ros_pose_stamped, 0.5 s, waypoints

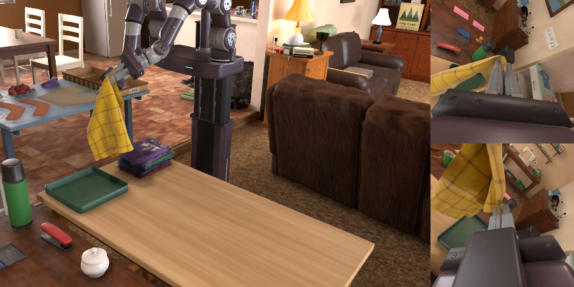R 616 -2 1215, 92 26 -30, 40 -60 69, 5. L 646 89 1296, 83 -38 -42, -10 -83 55, 7. Base. Camera 1645 1269 1711, -75 -52 -40, -58 81 5
right_pose: {position: {x: 0.6165, y: -0.0017, z: 1.2145}, orientation: {x: 0.690, y: 0.417, z: 0.570, w: 0.157}}
right_gripper: {position: 0.0052}
left_pose: {position: {x: 0.6461, y: 0.0891, z: 1.2964}, orientation: {x: 0.838, y: 0.096, z: 0.461, w: 0.277}}
left_gripper: {position: 0.0068}
base: {forward: 0.0000, left: 0.0000, turn_left: 0.000}

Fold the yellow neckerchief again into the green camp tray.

right_pose: {position: {x: 0.6061, y: 0.0271, z: 1.1927}, orientation: {x: 0.717, y: 0.354, z: 0.591, w: 0.103}}
right_gripper: {position: 0.0005}
left_pose: {position: {x: 0.6443, y: 0.0900, z: 1.2980}, orientation: {x: 0.852, y: -0.048, z: 0.471, w: 0.223}}
left_gripper: {position: 0.0067}
base: {forward: 0.0000, left: -0.0001, turn_left: 0.000}
